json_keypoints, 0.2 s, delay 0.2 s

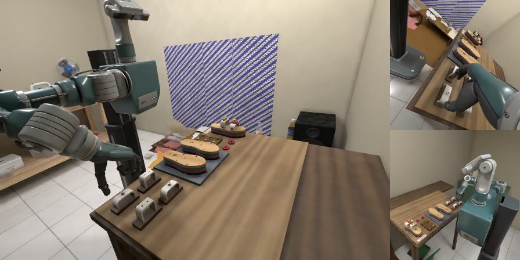R 314 -379 84, 2 0 -100, 15 99 0, 71, tips 15 4 124, 24 89 125, 6 90 125, -10 40 66, -21 39 60. Base. Camera 699 -644 390, -44 81 -39, 89 45 -9
{"arm": {"points": [312.4, -378.2, 204.3, 307.8, -423.7, 84.4, 321.0, -333.8, 84.3], "thumb": [15.4, 3.5, 124.2], "index": [23.9, 89.3, 125.3], "middle": [6.4, 89.5, 125.4], "ring": [-9.8, 40.3, 66.2], "little": [-20.8, 39.1, 59.8]}, "base": [0.0, 0.0, 0.000]}

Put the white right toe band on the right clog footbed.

{"arm": {"points": [311.7, -385.6, 194.8, 306.9, -432.0, 75.2, 320.0, -341.8, 74.4], "thumb": [15.4, 3.3, 124.2], "index": [23.9, 89.5, 125.3], "middle": [6.4, 89.8, 125.4], "ring": [-9.9, 39.6, 65.7], "little": [-21.3, 39.1, 59.9]}}
